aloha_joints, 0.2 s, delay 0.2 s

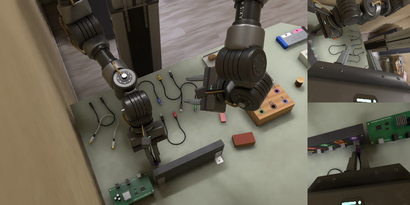R joints 16 -5 -19 69 10 -56 3, 598 -118 43, 50 6 -87, 13 -99 0, 12. L joints 83 -7 -134 35 -59 80 36, 523 21 268, -62 -45 -64, -78 39 49, 50. Torso joints 946. Camera 989 -182 998, -53 11 -84, 29 96 -6
[1.453, -0.124, -2.337, 0.608, -1.030, 1.389, 0.631, 0.46, 0.281, -0.083, -0.329, 1.203, 0.168, -0.975, 0.049, 0.11, 0.946]

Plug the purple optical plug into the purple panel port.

[1.449, -0.132, -2.363, 0.590, -1.003, 1.415, 0.648, 0.46, 0.323, -0.094, -0.316, 1.135, 0.154, -0.952, 0.054, 0.00, 0.945]
